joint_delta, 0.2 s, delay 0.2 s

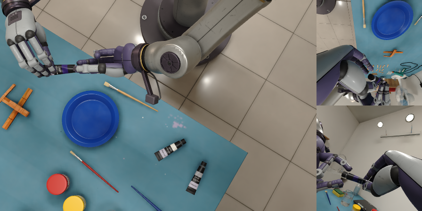R joints -3 57 84 -70 -61 35, 709 16 993, 36 79 -50, 35 38 86, 2, tips 17 38 137, 23 57 137, 5 57 137, -12 55 132. L joints 3 38 103 -109 -35 -104, 661 71 979, 67 -74 4, 24 27 93, 30, tips 17 -28 137, 25 -74 138, 5 -75 138, -11 -30 88. Camera 716 344 1683, -13 -10 -99, -61 79 0

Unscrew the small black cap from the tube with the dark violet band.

R500500500500500500498t503527489i499484493m500497499r501497498 L500500501502500498489t500495500i500506500m500506500r500500500
